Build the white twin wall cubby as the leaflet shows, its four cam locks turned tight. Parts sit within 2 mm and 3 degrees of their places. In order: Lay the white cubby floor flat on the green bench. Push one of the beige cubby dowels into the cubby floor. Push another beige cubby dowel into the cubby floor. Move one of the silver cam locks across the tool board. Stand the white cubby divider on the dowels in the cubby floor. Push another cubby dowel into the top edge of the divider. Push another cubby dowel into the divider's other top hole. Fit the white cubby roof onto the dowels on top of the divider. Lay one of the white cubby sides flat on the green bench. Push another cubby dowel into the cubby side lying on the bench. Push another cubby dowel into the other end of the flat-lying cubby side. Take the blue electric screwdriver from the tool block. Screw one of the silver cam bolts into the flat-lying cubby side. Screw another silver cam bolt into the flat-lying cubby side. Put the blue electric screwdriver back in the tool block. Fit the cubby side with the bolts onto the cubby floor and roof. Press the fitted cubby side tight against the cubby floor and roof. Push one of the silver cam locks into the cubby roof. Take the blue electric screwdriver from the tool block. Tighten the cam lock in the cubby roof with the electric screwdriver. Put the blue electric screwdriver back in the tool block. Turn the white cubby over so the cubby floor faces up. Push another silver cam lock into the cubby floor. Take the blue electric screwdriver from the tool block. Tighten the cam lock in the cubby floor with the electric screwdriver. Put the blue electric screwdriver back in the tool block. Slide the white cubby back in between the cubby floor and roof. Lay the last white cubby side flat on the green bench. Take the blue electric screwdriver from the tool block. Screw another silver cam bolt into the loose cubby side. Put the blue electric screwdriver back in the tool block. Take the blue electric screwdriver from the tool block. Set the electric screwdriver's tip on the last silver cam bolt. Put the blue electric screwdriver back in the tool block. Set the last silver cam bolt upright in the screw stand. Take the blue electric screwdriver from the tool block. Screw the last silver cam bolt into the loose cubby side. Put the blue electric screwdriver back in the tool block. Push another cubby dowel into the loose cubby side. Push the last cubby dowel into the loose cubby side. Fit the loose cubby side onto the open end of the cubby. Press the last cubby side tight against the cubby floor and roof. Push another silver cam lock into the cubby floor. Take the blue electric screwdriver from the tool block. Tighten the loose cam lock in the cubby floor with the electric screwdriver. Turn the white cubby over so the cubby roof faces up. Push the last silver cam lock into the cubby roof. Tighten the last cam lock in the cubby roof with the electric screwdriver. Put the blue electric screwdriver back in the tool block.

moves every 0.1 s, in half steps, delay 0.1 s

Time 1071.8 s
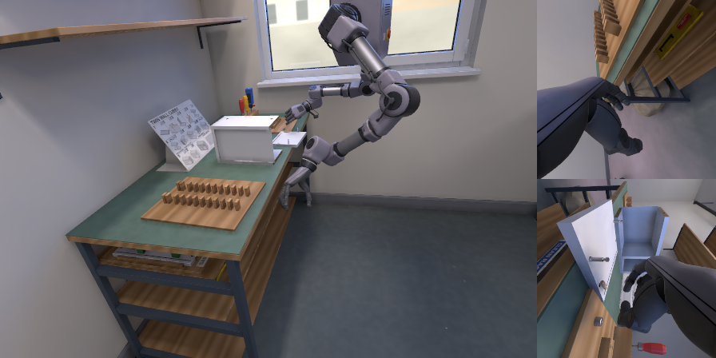C528 R511637682421557522460478411007t515531609i522562610m505544574r489540566l473537560e624588656 L509649475507583444600494502065t515494624i524413625m505413625r486414622l464413609e590562472

R500500500
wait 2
R498500499495498485500
R494502498493498469500
R492500499493498465500
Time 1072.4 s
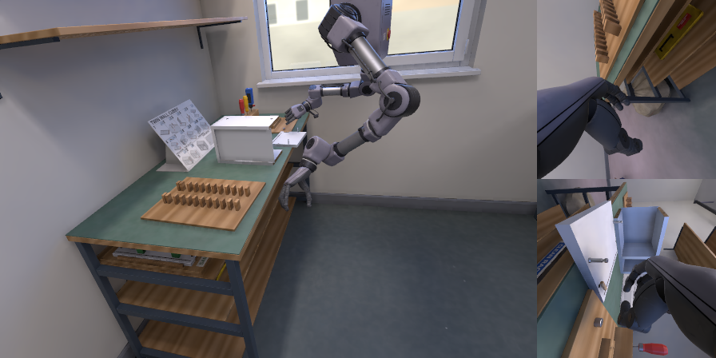C528 R511637682425563520460480411007t515531609i522562610m505544574r489540566l473537560e621589655 L509649475507583444600493502065t515494624i524413625m505413625r486414622l464413609e590562472

R492500499491498464500
R494502500491498464500
R492504499491498464500
R492504499491498464500
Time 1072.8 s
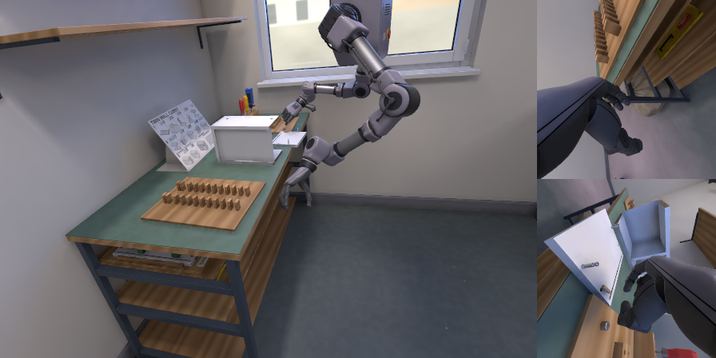C528 R510638681444582514456486411007t515531609i522562610m505544574r489540566l473537560e611590654 L509649475507583444600494502065t515494624i524413625m505413625r486414622l464413609e590562472

R492502499491498464500
R492502499491498464500
R492504499491498464500
R492504499491498464500
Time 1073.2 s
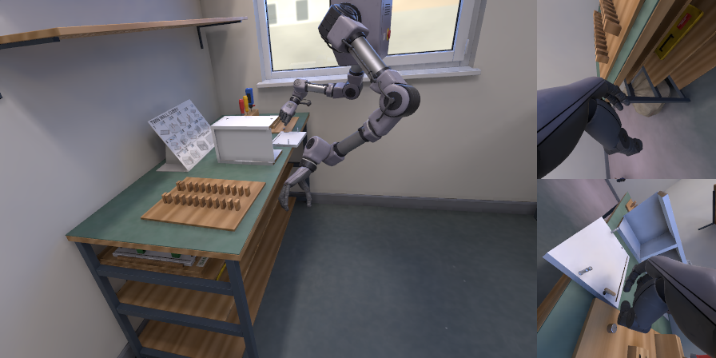C528 R509639681467594508455492411007t515531609i522562610m505544574r489540566l473537560e597590654 L509649475507583444600494502065t515494624i524413625m505413625r486414622l464413609e590562472

R492504499491498464500
R492504499492498466500
R493502497494498472500
R496502498495498481500
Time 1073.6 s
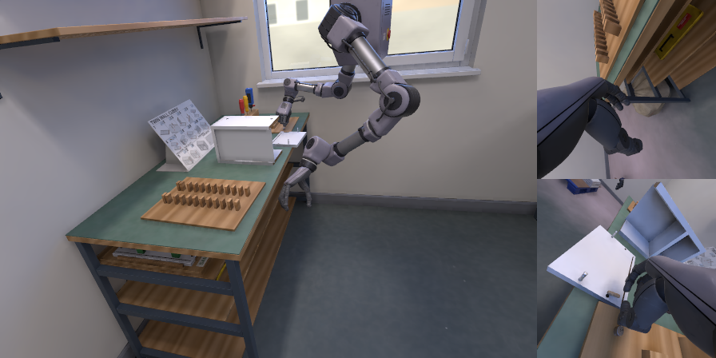C528 R509641680492600502455498411007t515531609i522562610m505544574r489540566l473537560e583587655 L509649475507583444600494502065t515494624i524413625m505413625r486414622l464413609e590562472

R498502499498498488500
R500500500500500494500
hold
hold
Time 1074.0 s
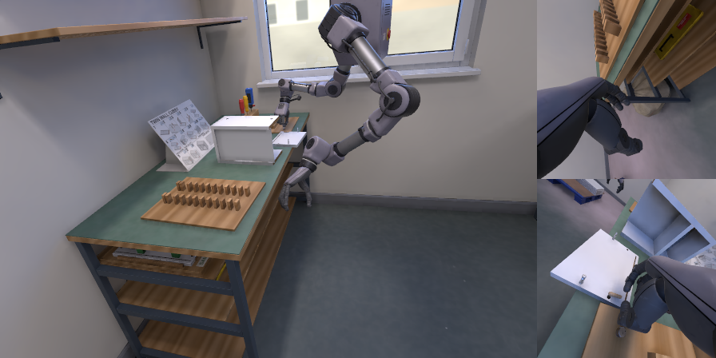C528 R509641680500600500455500411007t515531609i522562610m505544574r489540566l473537560e579585655 L509649475507583444600494502065t515494624i524413625m505413625r486414622l464413609e590562472

hold
hold
R495512491
R492524482499498502500
R491528479
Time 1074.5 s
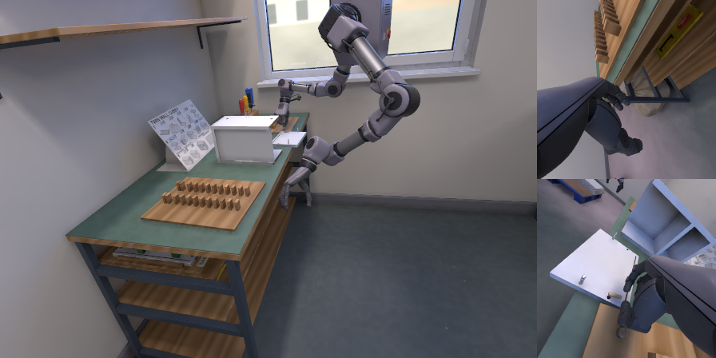C528 R508642679500600500455500411007t515531609i522562610m505544574r489540566l473537560e579586654 L509649476507583444600494502065t515494624i524413625m505413625r486414622l464413609e590562472

R493526484500498500500
R497520492
R499518497
R500518500
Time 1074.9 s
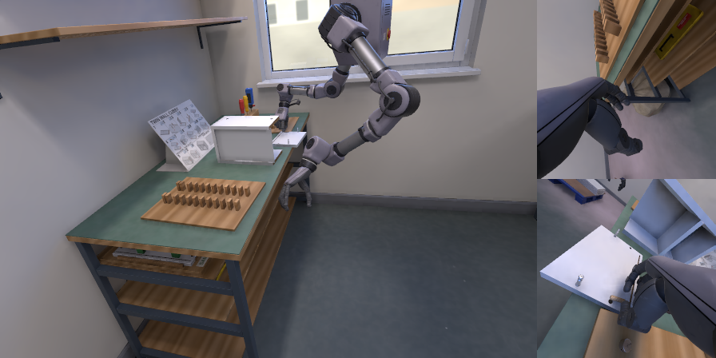C528 R507647676500600500456500410007t515531609i522562610m505544574r489540566l473537560e577585652 L509649475507583444600494502065t515494624i524413625m505413625r486414622l464413609e590562472

R500518500
hold
R500504500
Rt500499500
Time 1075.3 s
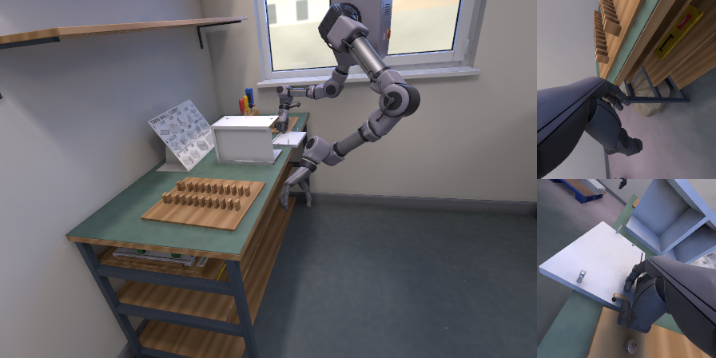C528 R507650676500600500456500410006t515532608i522562610m505544574r489540566l473537560e576585652 L509649475507583444600494502065t515494624i524413625m505413625r486414622l464413609e590562472

hold
hold
hold
Rt500501500i500499500
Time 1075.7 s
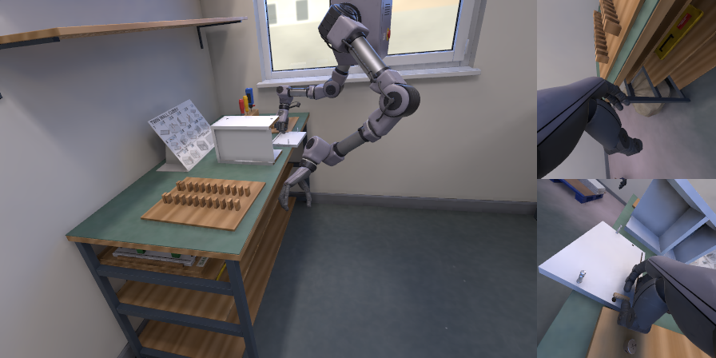C528 R507650676500600500456500410007t515531608i522562609m505544574r489540566l473537560e576585652 L509649475507583444600494502065t515494624i524413625m505413625r486414622l464413609e590562472

Rt500504500i500495500
hold
Rt500504501
Ri500496501
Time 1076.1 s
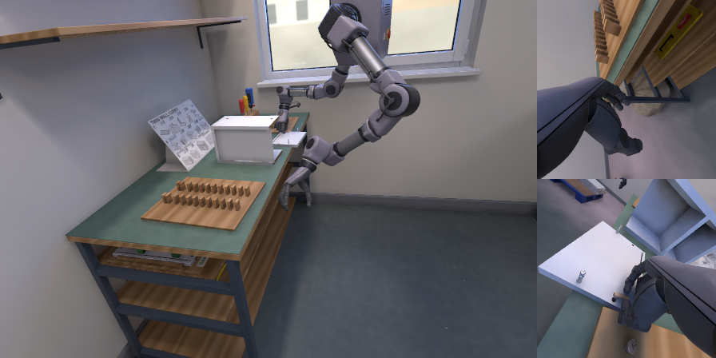C528 R507650676500600500456500410001t515535608i522557609m505544574r489540566l473537560e576585652 L509649475507583444600494502065t515494624i524413625m505413625r486414622l464413609e590562472

Rt500502501i500496501
Rt500502500i500496500
Rt500500499i500499499
Rt501503498i500497498m500500498r500500498l500500498
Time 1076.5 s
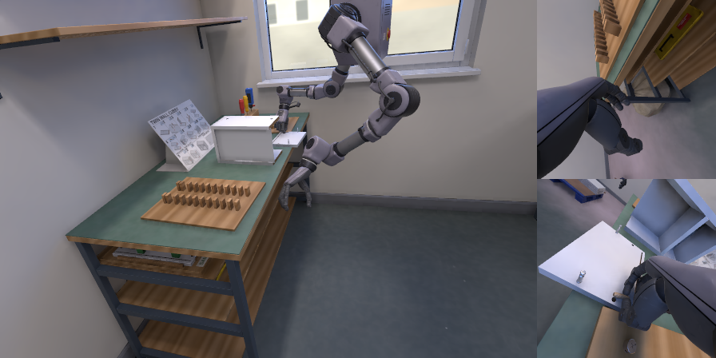C528 R507650676500600500456500410000t515536608i521554610m505544574r489540566l473537560e576585652 L509649475507583444600494502065t515494624i524413625m505413625r486414622l464413609e590562472

Rt501506497i500495496m500500497r500500497
Rt501507497i499494496m500500497l500500497
Rt501507497i499493497m500500497r500500497
Rm500500497r500500497l500500498
